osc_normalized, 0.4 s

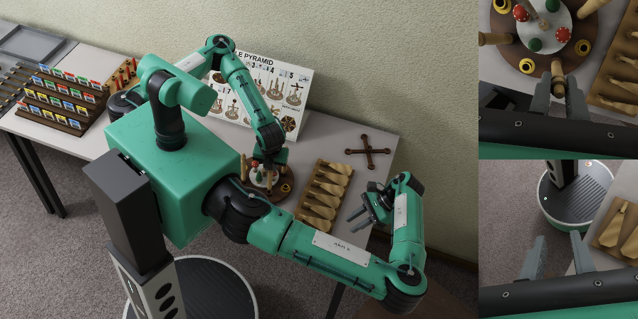R 412 -382 189, -59 36 -72, 53 85 0, 30. L 401 -45 178, 18 11 -98, 51 -86 0, 18. Base. Camera -389 -718 1473, 44 46 -77, 72 -70 -1

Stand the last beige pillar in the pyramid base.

[0.000, 0.000, 0.000, 0.000, 0.000, 0.000, 0.46, -0.006, 0.001, -0.095, -0.005, -0.010, 0.000, 1.00, 0.000, 0.000, 0.000]
